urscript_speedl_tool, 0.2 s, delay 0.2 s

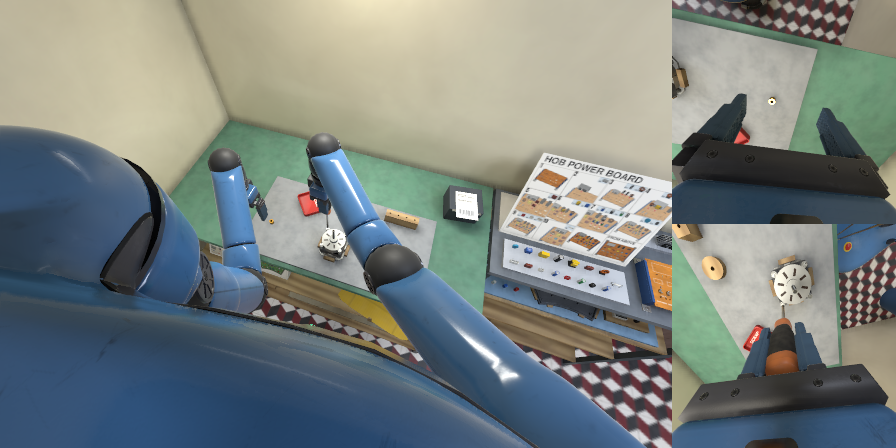R -28 684 455, 0 100 0, -41 0 -91, 30. L -277 748 473, 0 100 0, -94 0 33, 94. Base. Head 25 60. Camera 912, 0 87 49, 100 0 0

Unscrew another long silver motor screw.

speedl(in_tool([-0.002, 0.004, 0.004, 0.00, 0.00, 2.18]), a=5) # right
rq_move(189) # right
speedl(in_tool([0.000, 0.000, 0.000, 0.00, 0.00, 0.00]), a=5) # left
rq_move(0) # left
set_base([0.000, 0.000, 0.00])
set_head([0.00, 0.00])
